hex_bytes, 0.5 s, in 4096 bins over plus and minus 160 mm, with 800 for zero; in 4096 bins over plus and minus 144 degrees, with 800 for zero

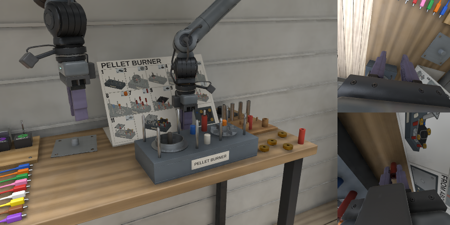R 51 333 852, 0 100 0, -29 0 96, 17. L -218 185 587, 0 100 0, -51 0 86, 36. Base. Camera 373, -1 31 95, 100 3 0

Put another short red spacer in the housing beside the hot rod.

7EA7C970E800800800E798008008008008008009DC800800800
